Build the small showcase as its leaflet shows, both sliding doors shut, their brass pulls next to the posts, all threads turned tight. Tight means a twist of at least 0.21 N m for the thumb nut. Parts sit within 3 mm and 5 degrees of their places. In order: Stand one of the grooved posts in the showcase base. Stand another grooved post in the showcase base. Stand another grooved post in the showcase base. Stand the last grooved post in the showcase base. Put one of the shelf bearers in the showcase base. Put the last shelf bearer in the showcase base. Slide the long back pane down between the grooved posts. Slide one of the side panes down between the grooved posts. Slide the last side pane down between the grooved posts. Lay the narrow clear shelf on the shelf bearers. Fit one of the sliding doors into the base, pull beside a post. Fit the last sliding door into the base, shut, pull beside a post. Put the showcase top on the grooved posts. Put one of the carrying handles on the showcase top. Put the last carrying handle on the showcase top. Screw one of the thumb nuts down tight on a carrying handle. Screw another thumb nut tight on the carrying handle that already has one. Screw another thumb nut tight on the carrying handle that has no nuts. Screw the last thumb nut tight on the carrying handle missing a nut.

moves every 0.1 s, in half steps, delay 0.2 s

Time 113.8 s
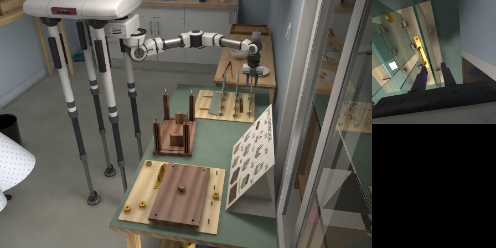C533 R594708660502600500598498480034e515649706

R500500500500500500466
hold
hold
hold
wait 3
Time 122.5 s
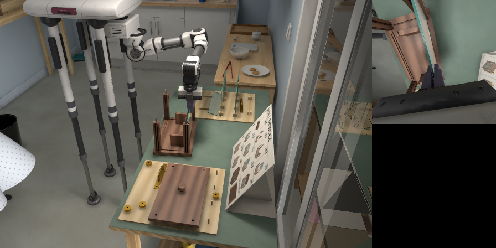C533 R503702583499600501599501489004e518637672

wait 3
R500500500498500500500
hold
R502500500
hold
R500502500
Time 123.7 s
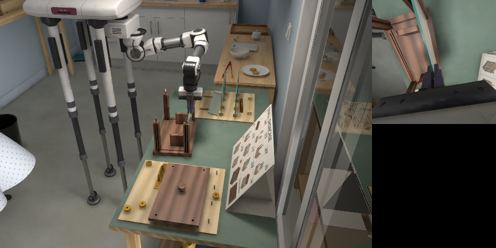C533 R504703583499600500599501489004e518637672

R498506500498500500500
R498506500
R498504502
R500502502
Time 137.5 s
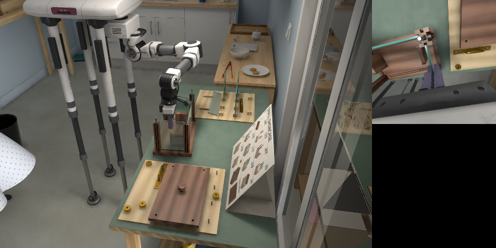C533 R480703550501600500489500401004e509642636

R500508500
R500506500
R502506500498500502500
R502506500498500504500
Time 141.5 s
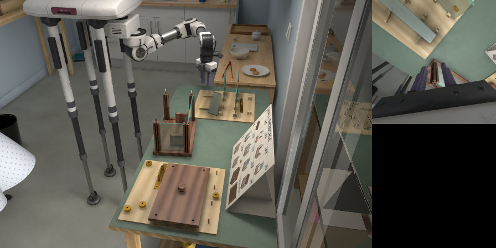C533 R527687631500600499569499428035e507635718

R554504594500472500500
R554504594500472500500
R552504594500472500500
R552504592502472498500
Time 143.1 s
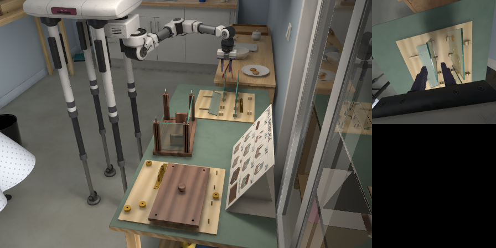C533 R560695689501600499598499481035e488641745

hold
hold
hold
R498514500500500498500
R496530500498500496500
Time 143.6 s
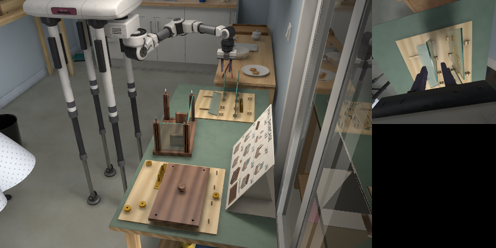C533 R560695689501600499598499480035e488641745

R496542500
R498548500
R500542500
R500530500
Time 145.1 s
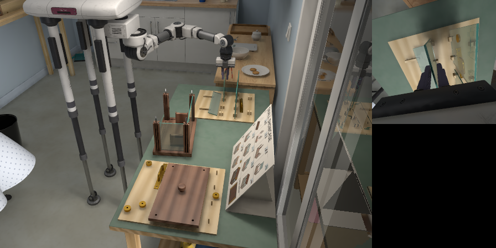C533 R559708689502600498598497480009e487648747

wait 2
R500484500
R498464500
R491440493500504500500
R480428480500512500500
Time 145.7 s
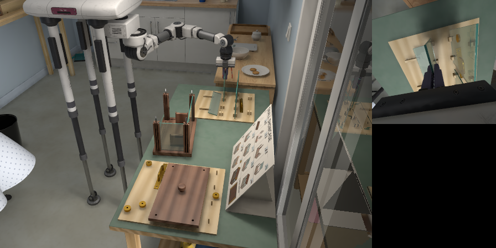C533 R559707689502600498598497480004e487647747

R459434459502526500500
R441450441502536500500
R432460433500540500500
R430464431500542502500
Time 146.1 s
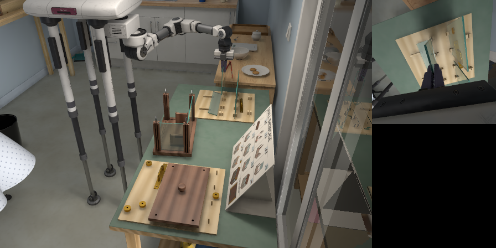C533 R554693684503600499596497471004e486640746

R430466431500544502500
R430466429500544502500
R430466429500542502500
R430464431500542502500
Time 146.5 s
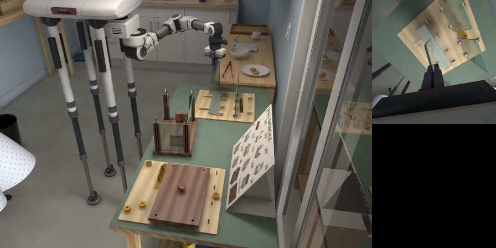C533 R541685671502600499584497446004e487636744

R430464431500544502500
R430466431500544500500
R430466431500542500500
R430464429500542502500
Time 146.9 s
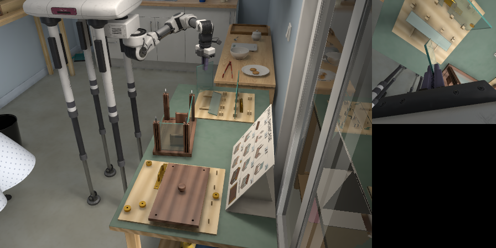C533 R524677654501600498559498419004e491632739

R430464429500542502500
R430466431500542502500
R430466433500542502500
R432466433500542502500
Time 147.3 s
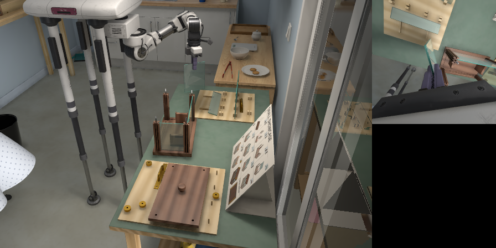C533 R508669639500600499530499405004e499627728

R441470439498536500500
R450476450498530500500
R467492469500520502500
R483506483500512502500
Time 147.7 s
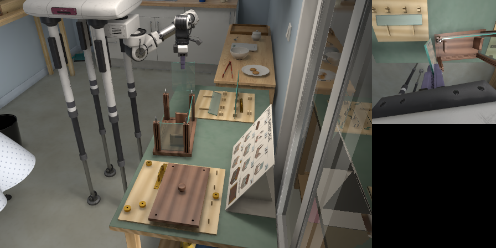C533 R494662625499600499500499400004e506622713

R493508493
hold
R500500500
hold
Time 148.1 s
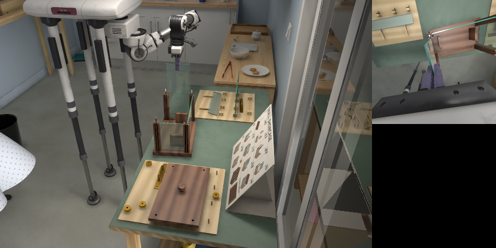C533 R489661620498600499489499401004e508621707

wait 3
R500502500
R500504498
R500506498502502500500
hold
R500504500
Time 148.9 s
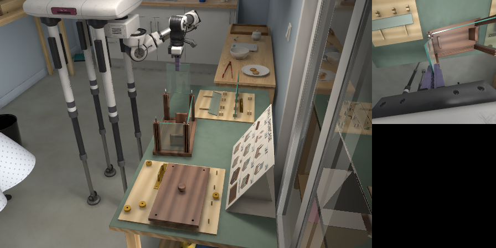C533 R489662620498600499489498401004e508622707

R500506500502500498500
R500506500
R500508498
R500508500
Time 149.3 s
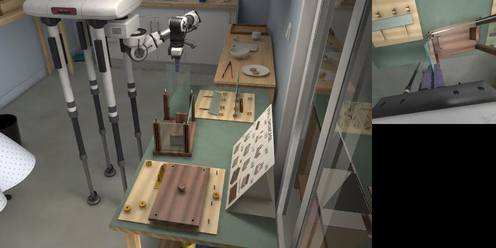C533 R489663620499600500488500401004e508622706

R500508500
R500504500
hold
hold
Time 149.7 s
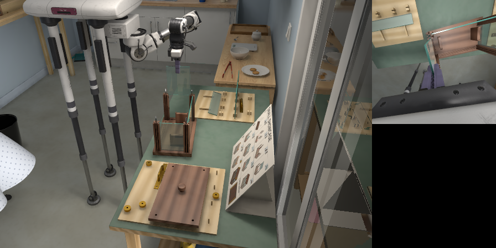C533 R489665619499600500488500401004e509622706

R500516500
R500538500
R500562500
R500582502
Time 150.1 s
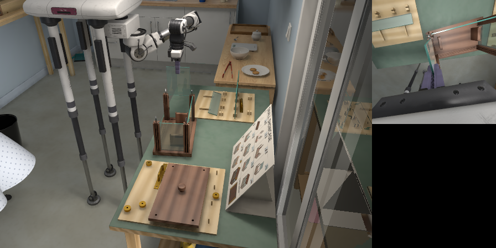C533 R489667619500600500488500401004e509623706

R500592502498500500500
R500592502
R498586500
R498576500
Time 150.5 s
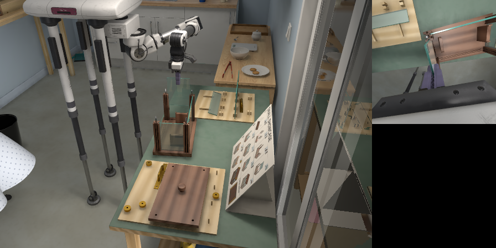C533 R488684620499600500488500401004e511631707

R500556500500500498500
R500536500
R500516502
R500504500
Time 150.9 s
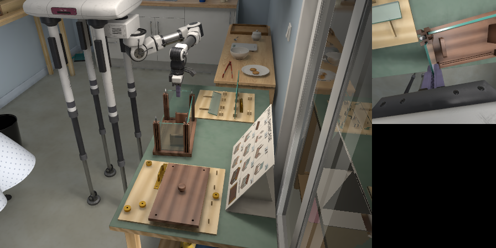C533 R488699620499600500488500401004e513638707

hold
hold
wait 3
R500500500500498502500
R498502500
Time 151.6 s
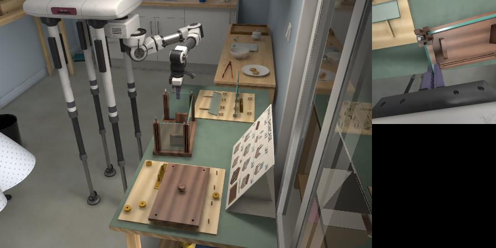C533 R488702620500600499488499401004e513639707

R500504500
R500506500
R500508500
R500508500
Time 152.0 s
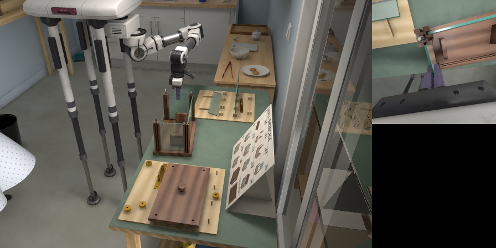C533 R488703620499600500489499401004e513639707

R500506500
R500506500
hold
R502504500500502502500
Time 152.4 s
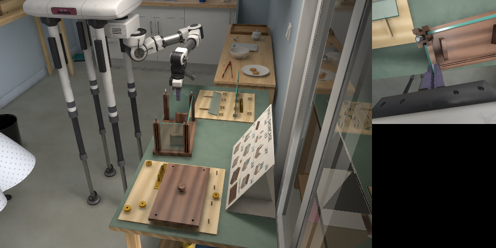C533 R488705620499600499489499401004e513640707

hold
hold
hold
R500502500500500500515
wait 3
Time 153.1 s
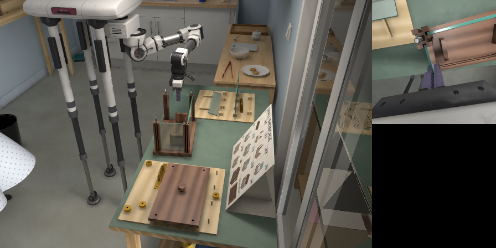C533 R488705620499600499488499401004e513641707

hold
hold
hold
hold
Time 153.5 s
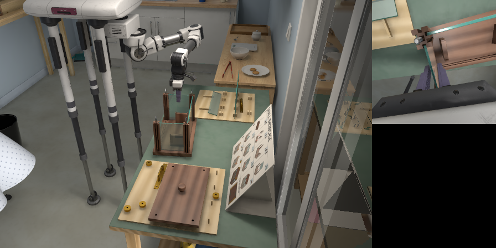C533 R488706620498600499488499401019e513641707

hold
R500482500
R500462500
R500436500
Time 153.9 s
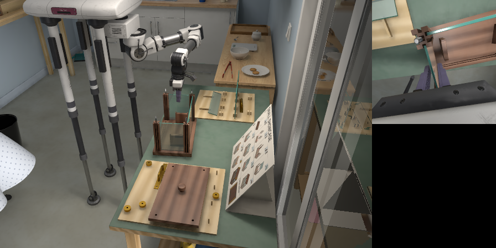C533 R488705620498600499488499401019e513641707

R502416502500498500500
R511404511500490500500
R524410522500480500540
R545450540502464502540
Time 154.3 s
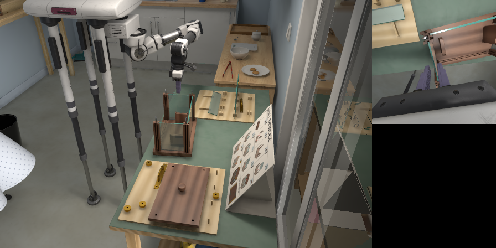C533 R489690620499600499490499401019e512635708

R567496557502448502540
R575528564502442500540
R573544564502442500540
R571550564502442500529
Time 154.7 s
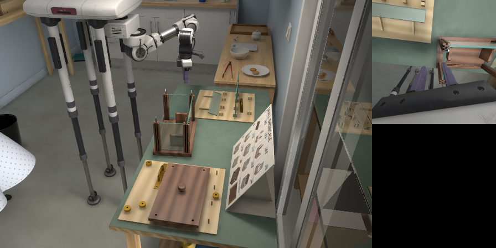C533 R500682630498600500521500402044e506630718

R571550562502442500500
R571550562502444500500
R571550562502444500500
R569548563502444500500
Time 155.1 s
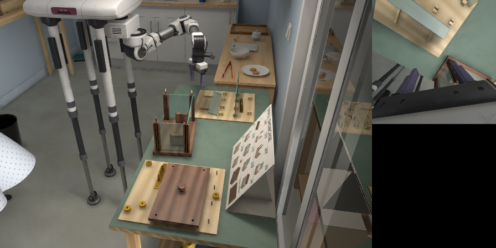C533 R516693644497600500561502420081e499634731

R569550561502444498500
R567556559502446498500
R563564555502450500500
R552576546502460500500
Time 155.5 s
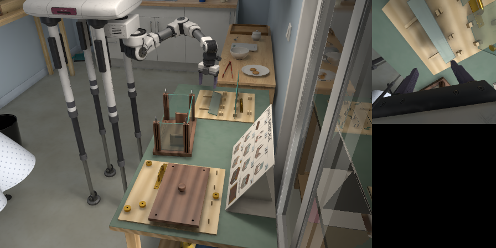C533 R532704657497600500588503453081e494638738

R539588533502470498500
R524586520500480498500
R511576509500490500500
R504556502
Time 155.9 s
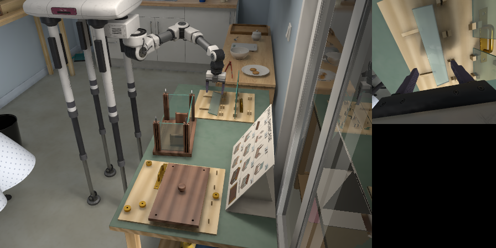C533 R542722667497600501598503480081e494646740

R502536500
R500518500
R498504500
hold
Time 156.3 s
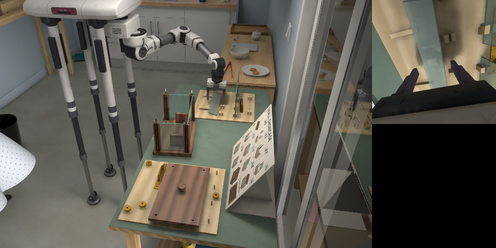C533 R543733667496600501598504482081e495653740

hold
hold
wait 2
R500516500
R500530500500502500500
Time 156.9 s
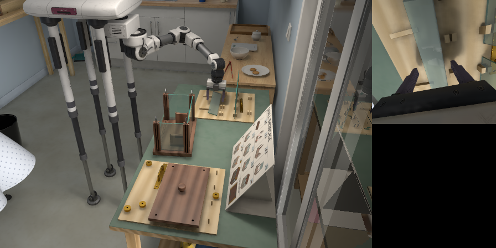C533 R543733667497600500598503482081e495653740

R500532500
R500526500498502498500
R498516502
R500506502500500500500
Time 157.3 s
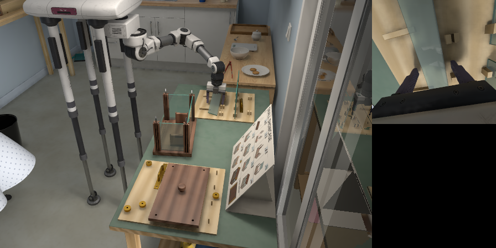C533 R543739667497600500598503481081e495655739

R500500500
R500500500500500500460
R500500500500500500460
R500500500500500500460
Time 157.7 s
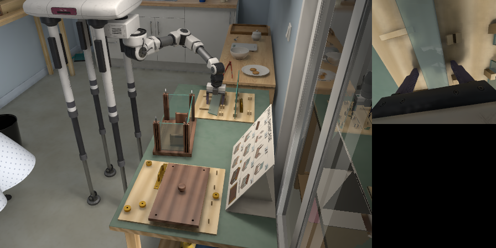C533 R542740668497600500598503481081e495656740

hold
R500500500500500500460
R500500500500500500460
R500500500500500500490
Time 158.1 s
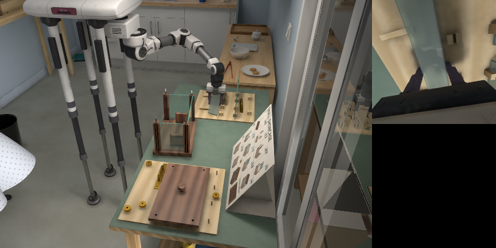C533 R542740668497600500598503480055e495656740

R500500500500500500490
R500500500500500500490
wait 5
R500482500
R500462500
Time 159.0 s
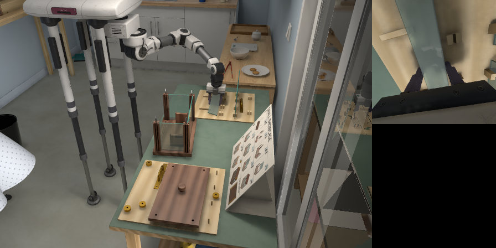C533 R542740668497600500598503480054e495656740

R500436500
R500414500
R500402498
R498398496500500500500
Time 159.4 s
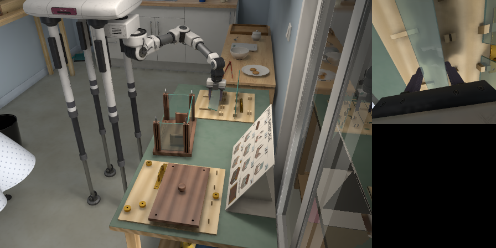C533 R542730668497600500598503481054e494652740

R491398485
R482404471500500498500e499460492
R470420450500498496500e505462486
R459436435500498494500e512462475
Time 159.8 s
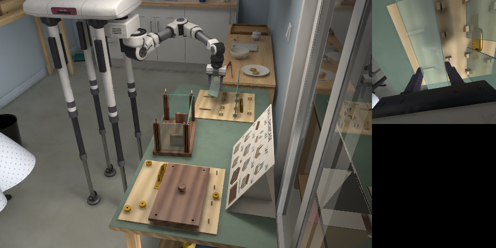C533 R542710666498600500598502481054e492640741

R452450424500498494500
R449462418498498494500
R449468416497498492500
R447470414499498492500
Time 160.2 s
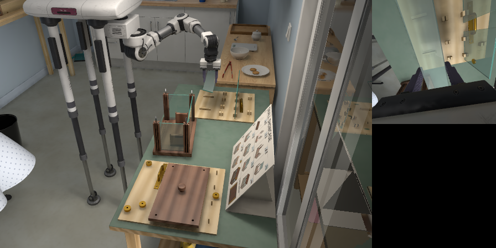C533 R532694651502600499598498482054e495632736

R447470414499498492500
R447470416497498492500e531476435
R447468416497498492500e539500433
R449468416497498492500e538500425
